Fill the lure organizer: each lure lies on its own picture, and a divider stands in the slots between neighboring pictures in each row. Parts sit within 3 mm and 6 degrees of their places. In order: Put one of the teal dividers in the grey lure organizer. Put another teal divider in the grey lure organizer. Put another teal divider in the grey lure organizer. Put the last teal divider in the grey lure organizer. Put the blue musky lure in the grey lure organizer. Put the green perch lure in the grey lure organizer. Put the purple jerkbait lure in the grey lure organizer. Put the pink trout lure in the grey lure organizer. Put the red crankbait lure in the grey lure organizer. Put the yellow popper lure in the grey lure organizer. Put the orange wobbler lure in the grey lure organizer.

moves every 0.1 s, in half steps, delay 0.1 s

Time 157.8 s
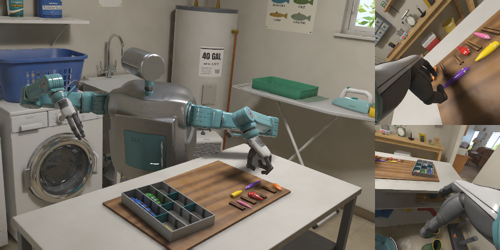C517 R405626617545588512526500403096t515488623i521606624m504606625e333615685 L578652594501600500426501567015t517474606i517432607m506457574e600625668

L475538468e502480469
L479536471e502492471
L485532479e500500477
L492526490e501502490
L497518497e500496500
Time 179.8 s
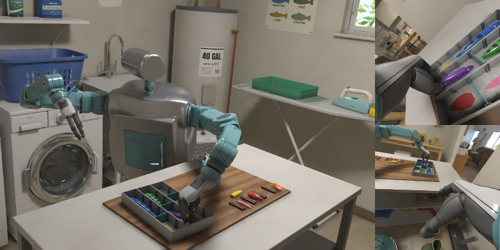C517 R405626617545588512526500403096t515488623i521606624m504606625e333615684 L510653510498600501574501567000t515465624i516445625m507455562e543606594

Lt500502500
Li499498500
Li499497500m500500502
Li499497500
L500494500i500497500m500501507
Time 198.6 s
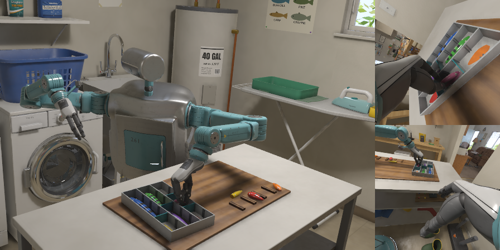C517 R405626617545588512526500403096t515488623i521606624m504606625e333615684 L507653536513598485577500564000t515463624i516446626m506455564e572609608

L500502500
hold
hold
Lt500496499i501505499
Lt500499500i500501500
Lt500501500i500499500
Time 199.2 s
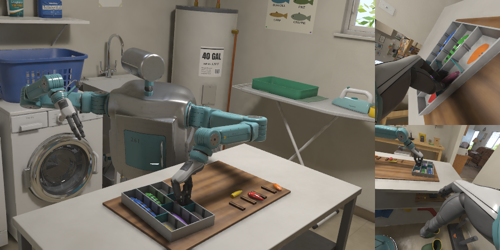C517 R405626617545588512526500403096t515488623i521606624m504606625e333615684 L507653536513598485577500564000t515463624i516445626m506455564e572609608

Lt500501500i500498500
Lt500502500
Lt500503500i499497500
hold
Lt500501500i499497500m500500502
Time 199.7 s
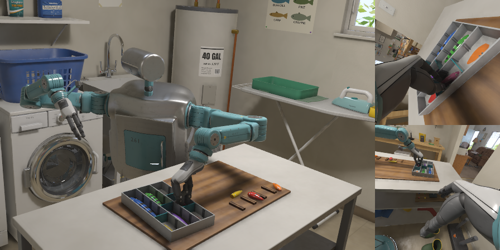C517 R405626617545588512526500403096t515488623i521606624m504606625e333615684 L507653536513598485577500564002t515466625i516443626m506455564e572609608

Lt500499500m500499504
Lm500500505
L500498500m500499504
L500492500i500500499m500502505
L500484500
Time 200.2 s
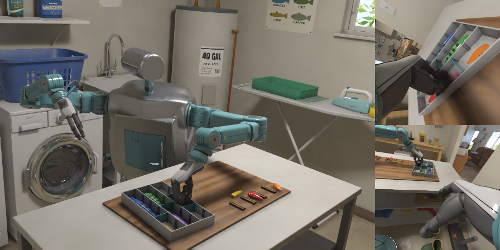C517 R405626617545588512526500403096t515488623i521606624m504606625e333615684 L507653536513598485577500564003t515466625i516441626m506455570e572609608

L500474500m500501504
L497466497
L490464491
L485470488e482478491
L481482486e480486488
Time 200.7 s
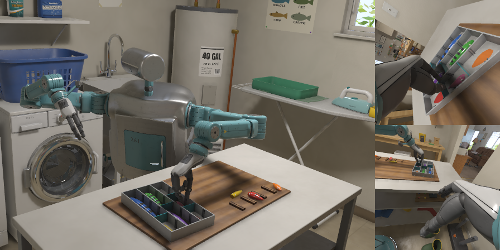C517 R405626617545588512526500403096t515488623i521606624m504606625e333615684 L506645535512598485577500564002t515466625i516441625m506456574e569606606

L485492488e482492489
L492500492
hold
hold
hold
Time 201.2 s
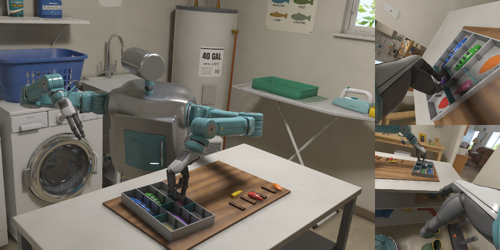C517 R405626617545588512526500403096t515488623i521606624m504606625e333615685 L503644533513598485577500564002t515466625i516441625m506456574e567605605

L500500500503488503500t500494500i500503501
L502502499507474506500i500504501
L502502499509462511500t500494500i500505500
L504502499511452513500t500496499i501507499
L506502500510446515500t500495498i501507498m500500499
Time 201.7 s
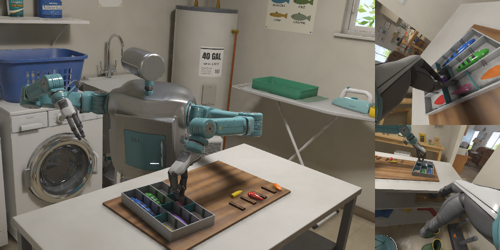C517 R405626617545588512526500403096t515488623i521606624m504606625e333615685 L504644533508599494558500582000t515460625i516446626m506456574e566604605

L506504500508442517500t501491497i502511497m500500497
L506504500507442519500i502509497
L508504500507442521500t501496499i501504499m500500497e501492502
L508504500503442519500m500500497
L508504502501442521500t500496499m500500497
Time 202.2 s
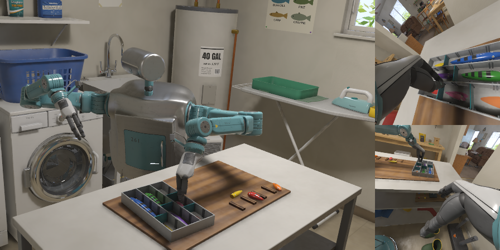C517 R405626617545588512526500403096t515488623i521606624m504606625e333615684 L505645533491600500503500600000t515459624i517448626m506456570e567603605

L505504504499444520500
L505504504499444520500
L505504505497444520500
L505504505495446519500e496494499
L505504505494452515500
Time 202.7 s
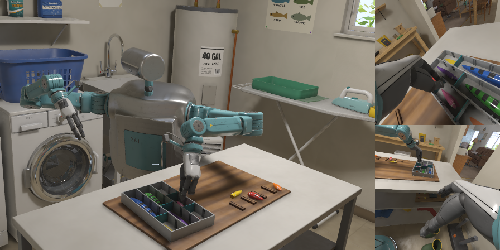C517 R405626617545588512526500403096t515488623i521606624m504606625e333615684 L506646534476597490459499591000t515459624i517448626m506456568e567604605

L503502505492460512500i500504499
L501504502494470509500
L501504502496478507500
hold
L500500500500496500500
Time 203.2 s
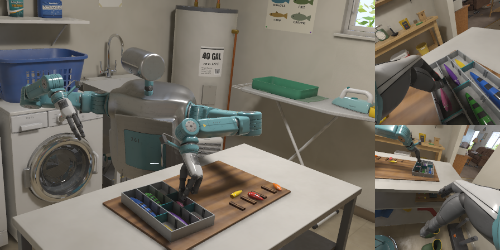C517 R405626617545588512526500403096t515488623i521606624m504606625e333615685 L507647534473594479437499578000t515459624i516448626m506456568e566604604

hold
L500500500t500497498i501503499
hold
hold
L498514501
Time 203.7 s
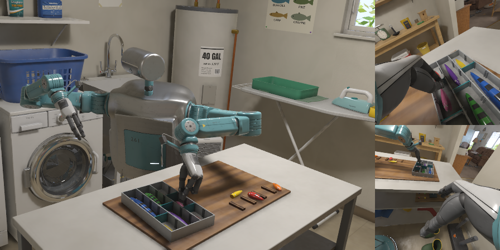C517 R405626617545588512526500403096t515488623i521606624m504606625e333615685 L507647534473594479437500578000t514460624i517450625m506456568e565604604

L498528501
L498534501
L499530502i500500499m500500501
L500524500
L501516498t500496499
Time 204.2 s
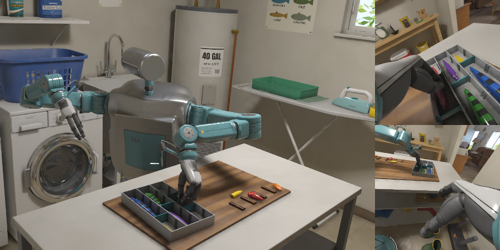C517 R405626617545588512526500403096t515488623i521606624m504606625e333615685 L506654535473594479437500578000t514461624i517450625m506456569e565607603

L500514500i500499500
L500512500t500497499m500500501
L501508502
L505502504m500500501
L507500504m500500501
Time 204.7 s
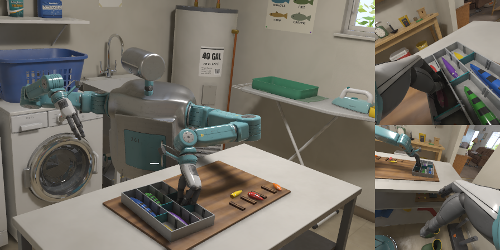C517 R405626617545588512526500403096t515488623i521606624m504606625e333615685 L507656535473594479437499578000t514461624i517450625m506456570e566608604

L505498504
L501492502
L498484499
L498470499
L498458499500502500500e501480504
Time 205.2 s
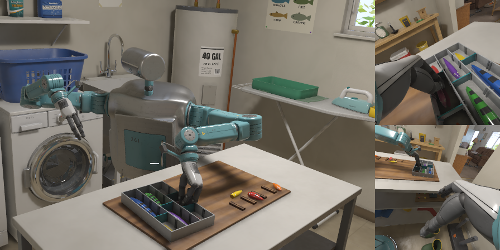C517 R405626617545588512526500403096t515488623i521606624m504606625e333615685 L507653535473594479437500578000t514461624i517450625m506456571e566607604

L499454498502508499500e502474507
L499456498504518495500
L497472495507534489500
L496488493508548486500
L496498493507556481500
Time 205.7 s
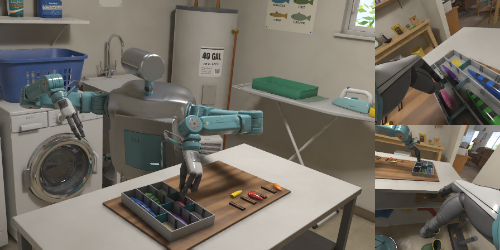C517 R405626617545588512526500403096t515488623i521606624m504606625e333615684 L506644535477597491462499592000t514461624i517450625m506456571e567603605

L494498492505560481500i500498500
L491498494503560480500
L493498494502558478500e496494499
L493498496500560477500
L492498498498560479500t500497498i500498500
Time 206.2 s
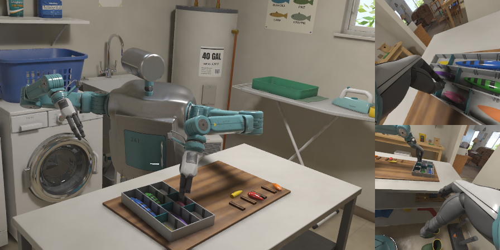C517 R405626617545588512526500403096t515488623i521606624m504606625e333615684 L505644534495600501515500599000t514461624i518450625m506456571e567603605

L492500498495560480500
L492500498493558481500m500500499
L492498498493558481500t500496499i500499500
L494500500490556483500m500500498
L496500501490550485500e500498500
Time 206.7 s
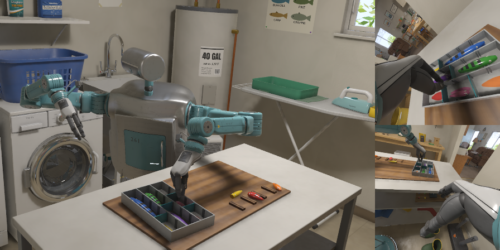C517 R405626617545588512526500403096t515488623i521606624m504606625e333615684 L504644533509599494559499581000t514462624i518450625m506456570e566604604

L498500501491542489500
L498498499492532492500
L500500500495522495500
L500500500497512497500
hold
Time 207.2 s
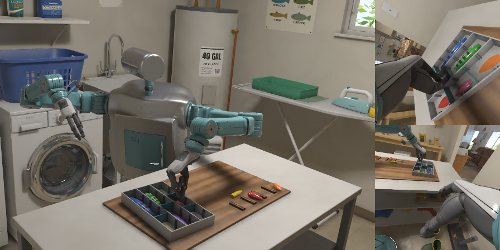C517 R405626617545588512526500403096t515488623i521606624m504606625e333615684 L504644533513598485578499563000t514461624i518450625m506456569e567605605

hold
Li501498500
Lt500500499i500495501m500500501
Lt500506500i499488502m500500504
Lt500510500i498485502m500500505
Lt500508500i498486501
Lt500504500i498491500m500500502
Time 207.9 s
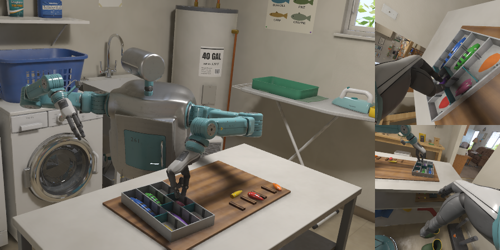C517 R405626617545588512526500403096t515488623i521606624m504606625e333615684 L504644533514598484578499563007t514470623i516439628m506456573e567605605

hold
Lt501499501i500500499
Li500501499
Lt501498500
hold
Lt500499500
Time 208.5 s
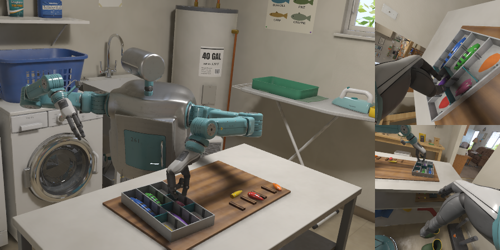C517 R405626617545588512526500403096t515488623i521606624m504606625e333615684 L504644533514598484578499563006t515468624i516438626m506456574e567605605

Lt500499500
hold
L500504506505500497500t500497500i500504500
L499510518511500491500t500497500
L499514527514500487500t500497500
L500518529514500487500t500497500
L501520527514498487500i500503499
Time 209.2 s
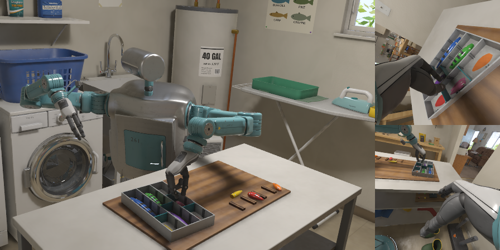C517 R405626617545588512526500403096t515488623i521606624m504606625e333615684 L504646537520598492577489562001t515465624i516441626m506456574e565604604

L500524523511500489500t500500501i500501500
L498528516508500492500t500499500i500502500
L500532506t500495498i501505498m500500499
L502530501t500498499i500502499m500500501
L500524500t500500501i500499500
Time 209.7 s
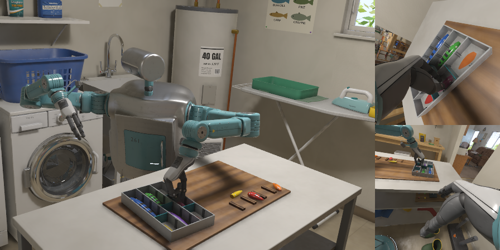C517 R405626617545588512526500403096t515488623i521606624m504606625e333615684 L504654541527596499576479562000t515461623i517446624m506456574e564606603

L500514500t500502501m500500501
Lt500502501
Lt500497499i500503499m500500499
Lt500494498i501506498m500500497
Lt501495498
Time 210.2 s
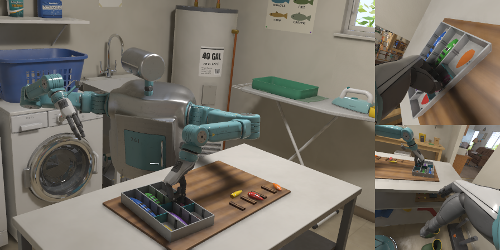C517 R405626617545588512526500403096t515488623i521606624m504606625e333615684 L504655541527596499576480562000t515460624i516446624m506456574e564606603

Lt500499500i500501500m500500497
Lm500500498
L500500500t500501500i500499500m500500499
L500498500t500502500i500498500m500500502
Lt500503501i499497501
Li499497501
Lt500504501i499496501m500500502
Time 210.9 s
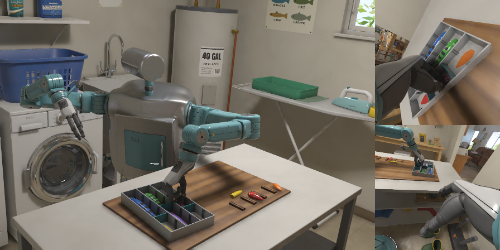C517 R405626617545588512526500403096t515488623i521606624m504606625e333615684 L504655541527596499576480562000t515460624i516445625m506456573e564606603

Lt500504501
hold
Lt499505501i499496501
L500504500i499496502
Lt499506502i499495502
Lt499507502
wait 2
Lt500507501
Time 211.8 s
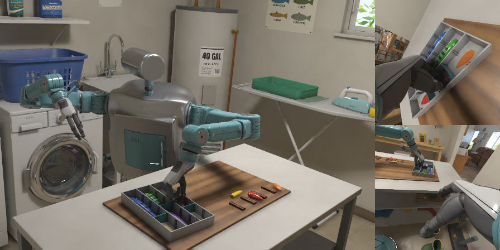C517 R405626617545588512526500403096t515488623i521606624m504606625e333615684 L504655541527596499576480562000t515462624i516444626m506456574e564606603

hold
L499502502499500504500
L497500503494500507500t499508501i499496500
L497496503494500507500i499495500
L498488501t499506501
L500474500e498484501
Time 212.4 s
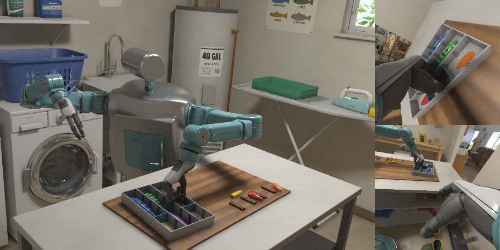C517 R405626617545588512526500403096t515488623i521606624m504606625e333615684 L503654542523597496577485562000t515465624i516443625m506456574e566607604

L501458498t500501500i500499500e497478503
L502454486495500505500t500493498i501507498m500500499e498486501
L501462467487500511500t501487497i502511497m500500497e501494502
L503476457484500512500t500499500i500499500m500500499
L504486462484500512500t500501501i500497501m500500501
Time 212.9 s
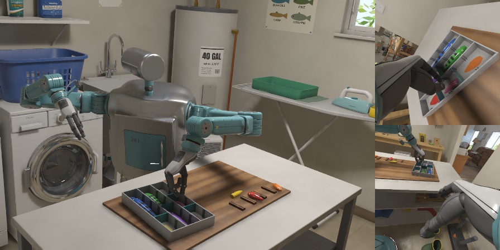C517 R405626617545588512526500403096t515488623i521606624m504606625e333615685 L503645537518598490577492563000t515460623i517447624m507456572e566604605

L502494476t500504501i499495501
L501498490495500503500t500499500i499500500
L499500498t500495498i500505498m500500498
Lt501491497i502509497m500500497
L500500500m500500497
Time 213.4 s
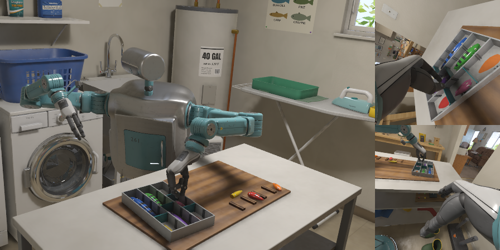C517 R405626617545588512526500403096t515488623i521606624m504606625e333615685 L504644533514598484578499563000t515460623i516446624m507456573e567605605

Li501504499m500500498
Lt500499500i499500500m500501500
Lt500505501i499495501m500500502
Lt500508502i499493502
Li499493501m500500502
Lt500505501i499496501m500500502
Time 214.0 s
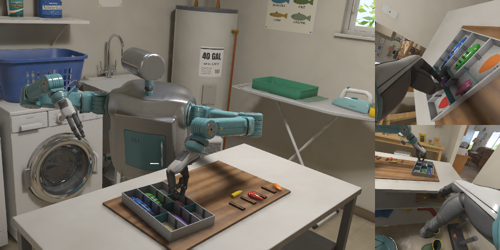C517 R405626617545588512526500403096t515488623i521606624m504606625e333615685 L504644533514598484578499563002t515466625i516441625m507456573e566605605

hold
hold
L501510521510502492500t500496500i501504500
L502520538519502484500t500495499i501503499
L502530540519502484500t500491498i501507498m500500497
L500534531514502487500t500499500i500501500m499500500
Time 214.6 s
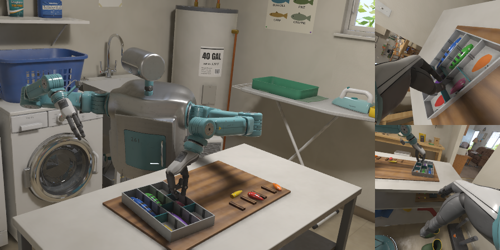C517 R405626617545588512526500403096t515488623i521606624m504606625e333615685 L504646538520598492578489562000t515463624i516443625m507456574e565604604

L499538518508502492500t500497499i500503499m500500499
L498536506t501495498i501506498m500500498
L500528500t500501500i500499500m500500501
L500518500t500498500i500501500m500500501
Lt499500500i500499500m500500499
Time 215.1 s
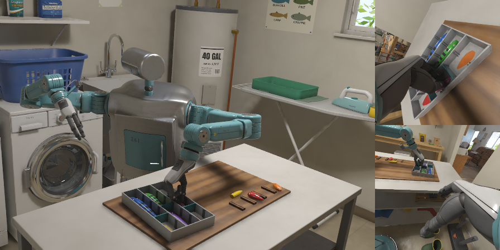C517 R405626617545588512526500403096t515488623i521606624m504606625e333615685 L504655541525597497578482560000t516460623i517446624m506456573e565607603

L500504500t500495499i500503499m500500497
Lt500497499i500502499
Lm500500497
Lt501497499i501503499m500500497
Lt501496498i501504499m500500497
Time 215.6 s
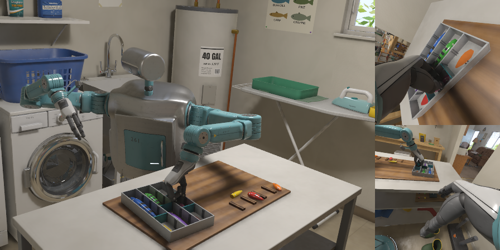C517 R405626617545588512526500403096t515488623i521606624m504606625e333615685 L504655541525597497578482560000t515459623i517447624m506456569e565607603

L501498498t501496499m500500497
Li500503499m500500497
Lt500498500i500501500m500500497
Lt500501500i500499500
Lm500500501
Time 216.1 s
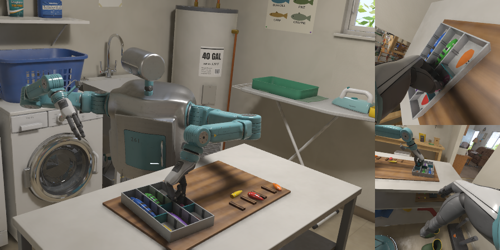C517 R405626617545588512526500403096t515488623i521606624m504606625e333615685 L504655541525597497578482560000t515459623i517446624m506456565e565607603

hold
Lt500499500i500501500m500500502
L500502500
L500504500m500500501
hold
Lm500500501
Li499500500
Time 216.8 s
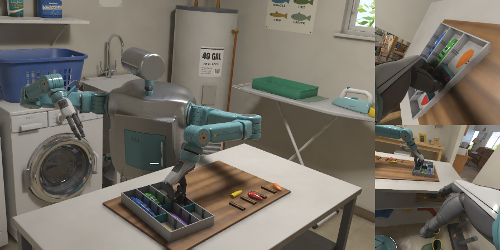C517 R405626617545588512526500403096t515488623i521606624m504606625e333615685 L504655541525597497578482560000t515459623i516446624m506456568e565607603

Lt500501500m500500501
Li500499500m500500502
L499502502499500502500
L498500501494500507500m500500502
L498496501494500509500t500499500i500501500
L499490502t501498500i500502500m500500499
L500476500t500503501i499498501m500501503
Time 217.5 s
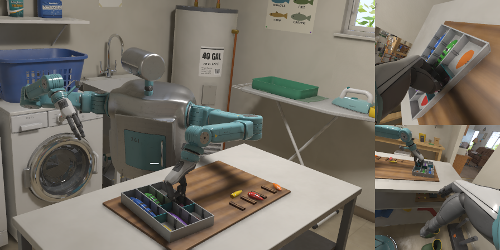C517 R405626617545588512526500403096t515488623i521606624m504606625e333615685 L504655542521598494578487561000t515459623i517446625m506456570e567608605

L498458499e496478501
L499460496
L499478496498500501500m500499502
hold
L502500501500500500500
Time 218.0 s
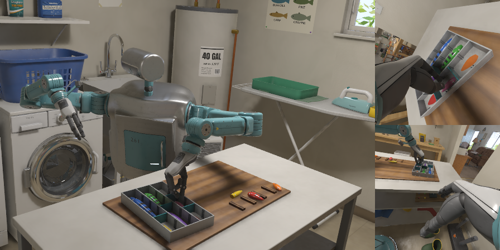C517 R405626617545588512526500403096t515488623i521606624m504606625e333615684 L503648541520598493578488561000t515462624i516444625m507457573e567604605

hold
hold
L500488484495500505500
L500478469490498508500
L502480463487498509500
